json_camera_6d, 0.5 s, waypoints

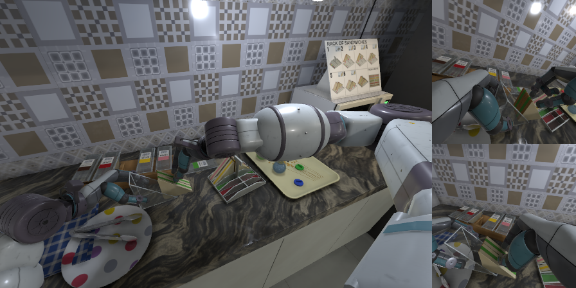R -134 99 586, -43 81 39, -31 -54 78, 5, tips 21 40 153, 24 76 154, 8 54 93. L -237 151 565, 73 36 58, 36 51 -78, 51, tips 22 -22 153, 30 -94 155, 6 -94 154. Base. Head -34 35. Camera 595, 0 -82 -57
{"right": {"position": [-0.134, 0.099, 0.586], "rotation": [-0.847, -0.217, -0.486, -0.308, -0.544, 0.780], "gripper": 0.005, "thumb": [0.021, 0.040, 0.153], "index": [0.024, 0.076, 0.154], "middle": [0.008, 0.054, 0.093]}, "left": {"position": [-0.237, 0.151, 0.565], "rotation": [0.580, -0.777, -0.243, 0.362, 0.513, -0.778], "gripper": 0.051, "thumb": [0.022, -0.022, 0.153], "index": [0.030, -0.094, 0.155], "middle": [0.006, -0.094, 0.154]}, "base": [0.000, 0.000, 0.000], "head": [-0.598, 0.607]}

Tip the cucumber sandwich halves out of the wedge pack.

{"right": {"position": [-0.147, 0.097, 0.590], "rotation": [-0.852, -0.225, -0.474, -0.292, -0.547, 0.784], "gripper": 0.020, "thumb": [0.021, 0.030, 0.153], "index": [0.023, 0.086, 0.154], "middle": [0.008, 0.054, 0.093]}, "left": {"position": [-0.238, 0.151, 0.564], "rotation": [0.578, -0.778, -0.244, 0.363, 0.513, -0.778], "gripper": 0.037, "thumb": [0.025, -0.060, 0.142], "index": [0.029, -0.068, 0.148], "middle": [0.006, -0.080, 0.150]}, "base": [0.000, 0.000, 0.000], "head": [-0.598, 0.607]}
